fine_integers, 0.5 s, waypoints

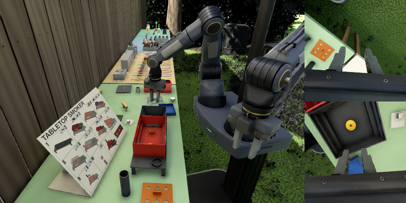R 389 -184 169, 0 0 -100, 81 -58 0, 24. L 273 391 295, 0 0 -100, -34 94 0, 38. Base. Camera 618 729 675, -20 -85 -48, -97 23 -1
38947,-18419,16868,27920,14399,35,2385,27343,39106,29537,-5379,30917,-7,3841,0,0,0

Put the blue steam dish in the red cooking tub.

37090,-22589,16348,16572,26710,28,2385,27348,39088,29540,-5378,30913,19,3841,0,9,4
